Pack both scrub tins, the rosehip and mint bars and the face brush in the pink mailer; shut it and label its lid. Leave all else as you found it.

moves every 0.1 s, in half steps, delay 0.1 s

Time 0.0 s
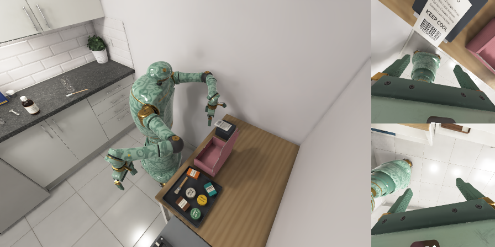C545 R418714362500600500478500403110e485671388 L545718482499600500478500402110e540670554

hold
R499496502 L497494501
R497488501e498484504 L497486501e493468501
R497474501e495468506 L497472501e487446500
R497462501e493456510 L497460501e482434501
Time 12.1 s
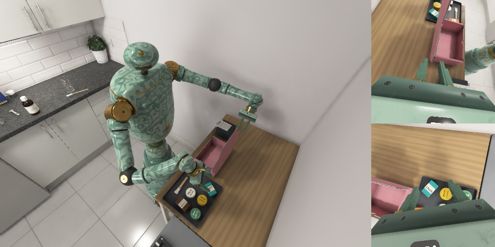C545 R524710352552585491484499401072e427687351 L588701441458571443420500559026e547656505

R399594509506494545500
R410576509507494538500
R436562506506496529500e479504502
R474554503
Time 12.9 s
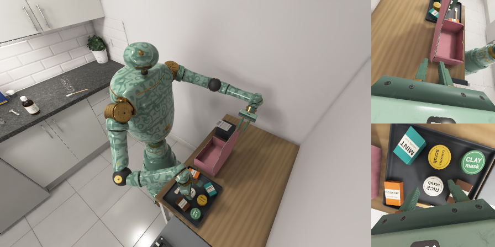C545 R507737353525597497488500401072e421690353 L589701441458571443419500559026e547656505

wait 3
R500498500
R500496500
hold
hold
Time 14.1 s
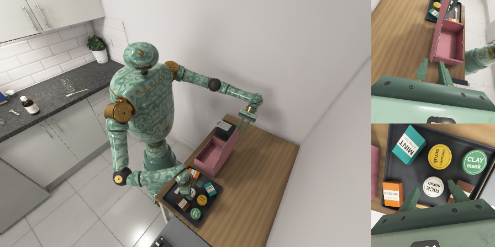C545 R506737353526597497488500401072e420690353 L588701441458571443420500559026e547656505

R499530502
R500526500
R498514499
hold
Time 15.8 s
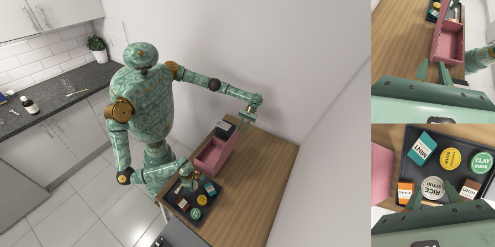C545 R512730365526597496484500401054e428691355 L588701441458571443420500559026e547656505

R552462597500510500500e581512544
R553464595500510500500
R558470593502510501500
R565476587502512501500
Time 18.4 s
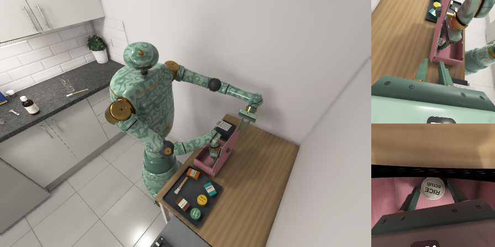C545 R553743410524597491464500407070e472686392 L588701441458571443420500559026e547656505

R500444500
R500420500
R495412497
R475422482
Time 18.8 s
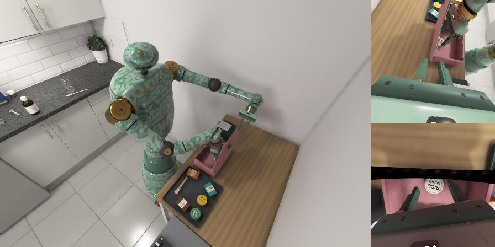C545 R553728410524597491464500407070e472685390 L588701441458571443420500559026e547656505

R452442465e474512457
R429470448
R416492435
R414504425
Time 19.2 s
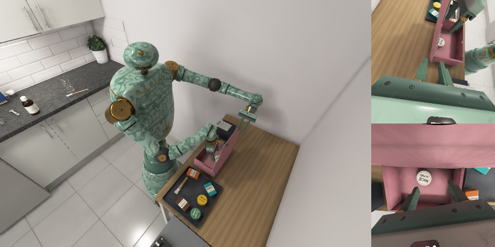C545 R540720400525596491464500407070e463689379 L588701441458571443420500559026e547656505

R421506417
R437510407
R450514398
R469518391
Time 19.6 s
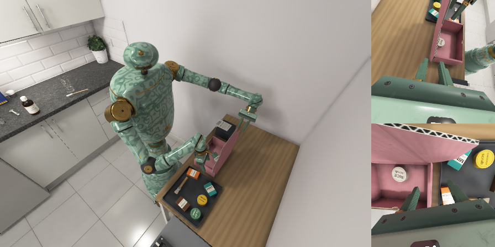C545 R527722381525596491464500407070e448692366 L588701441458571443419500559026e547656505

R482520390
R488520387
R489520389
R490524392
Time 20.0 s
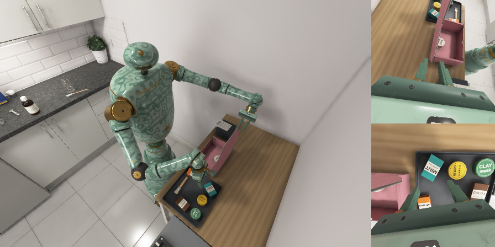C545 R524726358524597491464500407070e440689358 L589701441458571443419500559026e547656505

R490528403
R493536433
R495540467
R499530493
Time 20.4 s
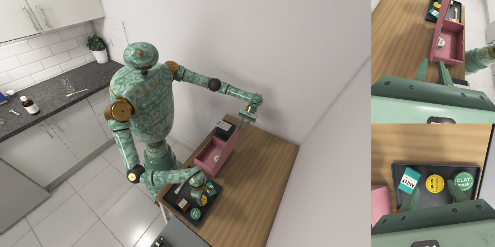C545 R522733343524597491464500407070e437688355 L588701441458571443419500559026e547656505

hold
hold
hold
R499514502
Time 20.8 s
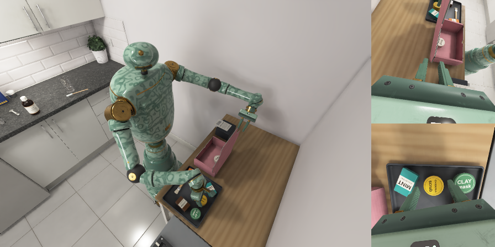C545 R522735343524597491464500407070e437688356 L588701441458571443420500559026e547656505

R499530502
R499536502
R498530499
R498518499
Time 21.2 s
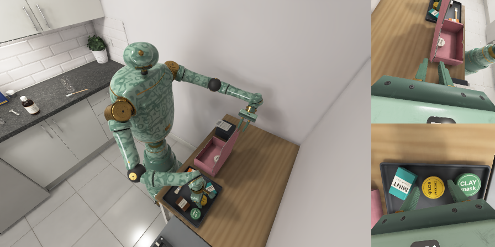C545 R522741343524597491464500407070e437690357 L588701441458571443420500559026e547656505

hold
R499500502
hold
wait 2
R500498500500500500481
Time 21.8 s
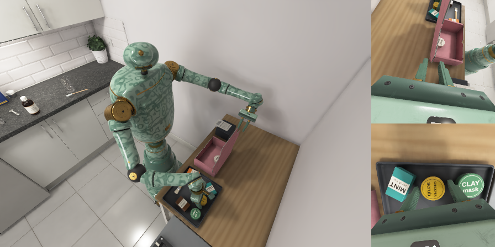C545 R522743343524597491464500407070e437690358 L588701441458571443420500559026e547656505

hold
hold
hold
R499484502500500500496
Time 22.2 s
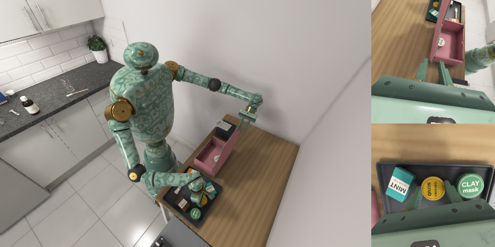C545 R522743343524597491464500407055e437690358 L588701441458571443420500559026e547656505

R499458502
R501442522500504500500
R505444562500506500500
R507454594500508500500
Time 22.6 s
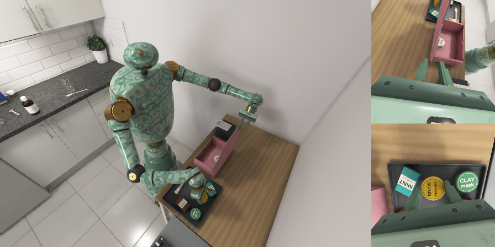C545 R523733349524597490462500408055e438689357 L588701441458571443420500559026e547656505

R509462610500510500500e525520536
R509466614502512501500
R508466616502512501500
R511468615499510502500
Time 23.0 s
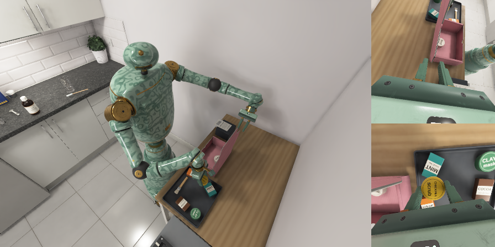C545 R525725372523597488454500411055e444693365 L588701441458571443420500559026e547656505

R514472617499510502500
R522478614500510500500
R529484615500510500500
R535490611502510501500
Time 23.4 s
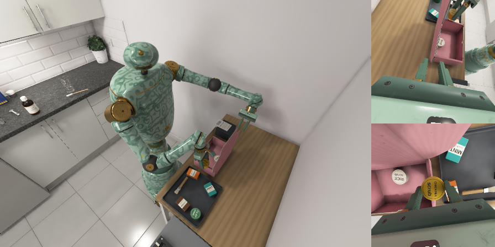C545 R529721395522597486448499415055e455694377 L588701441458571443420500559026e547656505

R542494610503510499500
R542504601501510498500
R538518590498510499500
R526538563
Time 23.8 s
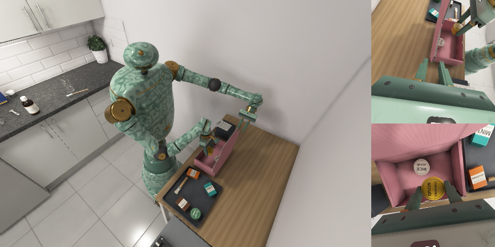C545 R538722417520597484441499419055e466692393 L589701441458571443420500559026e547656505

R513562530501502498500
R503574503
R498576495
R497564497
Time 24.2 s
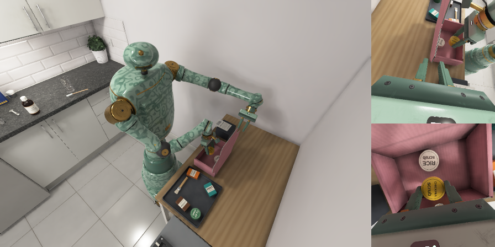C545 R540736420520597484440499420055e466692395 L588701441458571443420500559026e547656505

R496548498
R498528499
R499512497
hold
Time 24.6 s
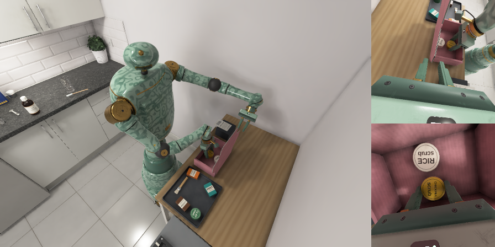C545 R540743420521597484441500420055e465693395 L588701441458571443420500559026e547656505

hold
hold
R499500502500500500516
hold
hold
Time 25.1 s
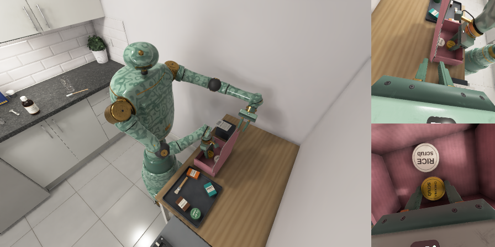C545 R540743420521597485441500420069e465693395 L588701441458571443420500559026e547656505

R498498499
R498484499
R500458500
R500430500e511490496
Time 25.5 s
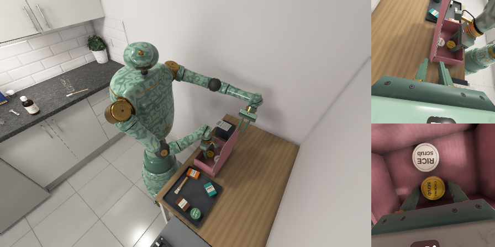C545 R540741420521597485441500420071e465693395 L588701441458571443420500559026e547656505

R499410502e515486500
R486414487500498500500
R465434466498494499500
R444462441497492497500
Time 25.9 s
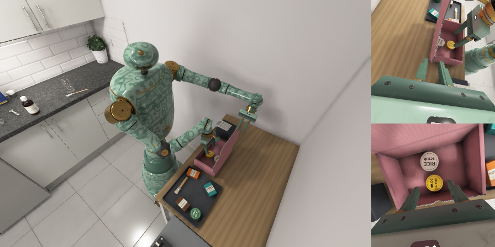C545 R538724419522596485442500419071e464693392 L589701441458570443420500559026e547656505

R429484425497488497500
R419498418497488497500
R417504418497486497500
R418506416495486496500
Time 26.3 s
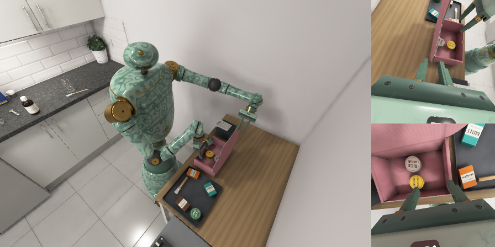C545 R523720404527595485449501414071e448699379 L588701441458571443420500559026e547656505

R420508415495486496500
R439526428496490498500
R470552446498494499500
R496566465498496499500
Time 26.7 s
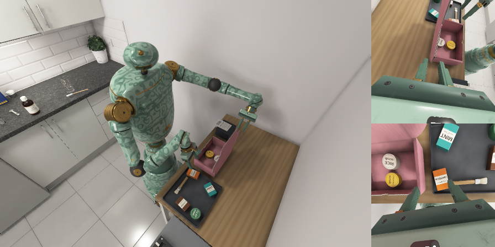C545 R509724388531594486457500410071e430699367 L588701441458571443420500559026e547656505

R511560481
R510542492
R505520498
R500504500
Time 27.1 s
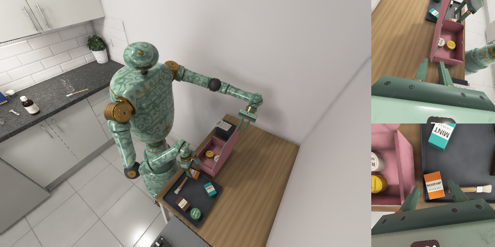C545 R511735384531594486458500409071e428699367 L589701441458571443419500559026e547656505

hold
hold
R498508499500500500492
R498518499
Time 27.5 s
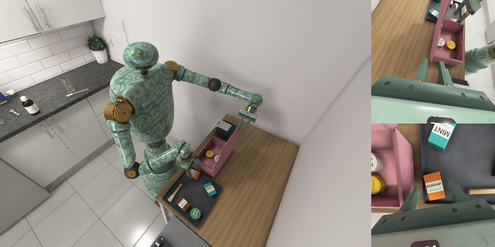C545 R511736384531594486458500409071e428699366 L588701441458571443420500559026e547656505

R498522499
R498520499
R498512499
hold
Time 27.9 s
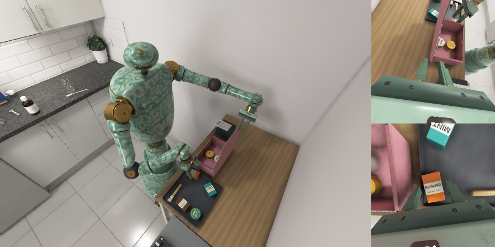C545 R511740384531594486458500409063e427700367 L588701441458571443420500559026e547656505

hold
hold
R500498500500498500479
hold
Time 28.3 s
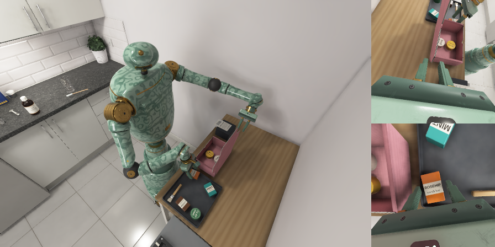C545 R511740384531594486458500409045e427700367 L588701441458571443420500559026e547656505

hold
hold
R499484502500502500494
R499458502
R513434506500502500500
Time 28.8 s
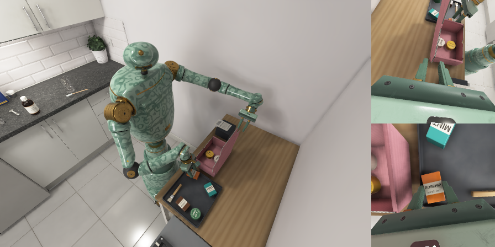C545 R511738384531594486458500409045e427699366 L588701441458571443420500559026e547656505

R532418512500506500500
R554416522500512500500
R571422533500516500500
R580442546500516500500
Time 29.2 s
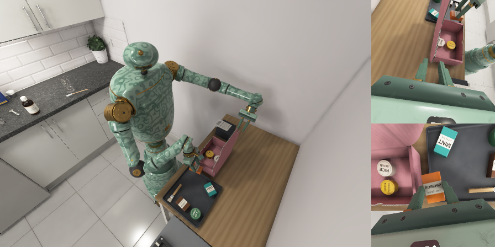C545 R518722387530594484453500412045e443697372 L588701441458571443419500559026e547656505

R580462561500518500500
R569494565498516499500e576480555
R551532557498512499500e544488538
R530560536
